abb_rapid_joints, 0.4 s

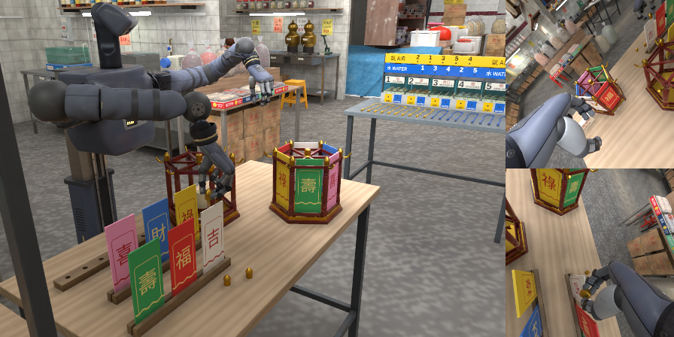R joints 113 51 -114 93 101 -70 9, 545 -275 237, -33 -20 -92, 80 45 -39, 12, tips 15 33 124, 24 61 125, 6 60 125, -10 42 56, -22 42 51. L joints 86 84 -59 117 99 -78 5, 447 338 352, 0 0 -100, -87 50 0, 40, tips 15 -19 124, 23 -75 126, 7 -74 125, -10 -41 66, -22 -39 60. Torso joints 728. Base. Camera 1018 -1141 652, -35 87 -34, 93 37 -1
T_ROB_R: MoveAbsJ [112.7,51.1,-113.8,92.7,101.1,-69.7,8.7], vmax, fine, tool0;
T_ROB_R: g_MoveTo 12.2;
T_ROB_R: Set_thumb [15.2,33.0,124.0];
T_ROB_R: Set_index [24.0,60.8,125.2];
T_ROB_R: Set_middle [6.0,59.5,125.0];
T_ROB_R: Set_ring [-10.4,42.1,55.9];
T_ROB_R: Set_little [-21.9,41.6,51.1];
T_ROB_L: MoveAbsJ [86.1,83.6,-58.9,116.6,99.1,-77.5,5.2], vmax, fine, tool0;
T_ROB_L: g_MoveTo 40.0;
T_ROB_L: Set_thumb [15.3,-19.3,124.3];
T_ROB_L: Set_index [23.4,-74.6,125.8];
T_ROB_L: Set_middle [6.6,-74.0,125.3];
T_ROB_L: Set_ring [-9.9,-40.5,65.8];
T_ROB_L: Set_little [-21.5,-39.1,59.8];
Set_torso [728.2];
Set_base [0.0,0.0,0.0];

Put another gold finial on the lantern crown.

T_ROB_R: MoveAbsJ [116.2,48.0,-112.2,108.1,99.2,-70.4,27.5], vmax, fine, tool0;
T_ROB_R: g_MoveTo 0.1;
T_ROB_R: Set_thumb [16.1,43.2,120.9];
T_ROB_R: Set_index [22.8,54.2,123.1];
T_ROB_R: Set_middle [5.9,54.1,122.8];
T_ROB_R: Set_ring [-10.6,42.4,55.6];
T_ROB_R: Set_little [-21.5,41.5,51.0];
T_ROB_L: g_MoveTo 40.2;
T_ROB_L: Set_thumb [15.3,-19.4,124.3];
T_ROB_L: Set_middle [6.6,-73.8,125.2];
T_ROB_L: Set_ring [-9.9,-40.6,65.9];
T_ROB_L: Set_little [-21.3,-39.1,59.8];
Set_base [-0.1,0.0,0.0];
